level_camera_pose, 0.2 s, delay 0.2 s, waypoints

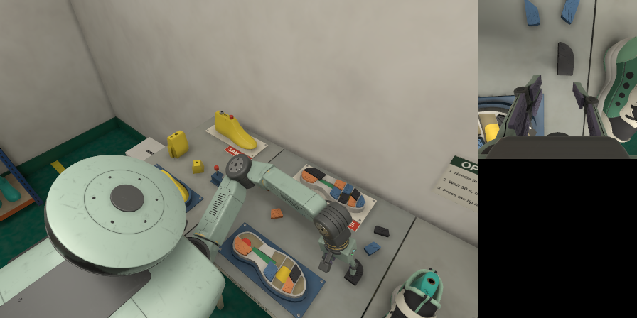R 280 827 405, 30 96 1, 74 -22 -64, 55. Base. Camera 916, -2 69 73, 100 3 0
R570707351530596501574478436055 B500500500

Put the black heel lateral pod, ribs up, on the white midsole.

R579709354534594502570476433055
